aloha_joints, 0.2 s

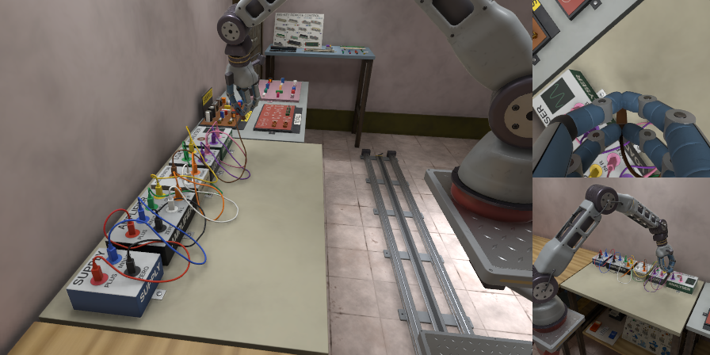R joints 25 43 84 -24 49 -152, 832 -350 180, -2 -33 -94, -80 57 -18, 0, tips 19 -3 146, 18 6 146, -18 8 147, -18 -8 147. Torso joints 466. Base. Camera 659 655 514, 9 -86 -49, -99 -11 2
[0.429, 0.746, 1.466, -0.419, 0.854, -2.656, 0.00, 0.019, -0.003, 0.146, 0.018, 0.006, 0.146, -0.018, 0.008, 0.147, -0.018, -0.008, 0.147, 0.466, 0.000, 0.000, 0.000]

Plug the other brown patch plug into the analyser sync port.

[0.474, 0.801, 1.327, -0.205, 0.892, -2.759, 0.00, 0.019, 0.021, 0.131, 0.018, -0.030, 0.121, -0.018, -0.029, 0.121, -0.018, 0.030, 0.121, 0.466, 0.000, 0.000, 0.000]
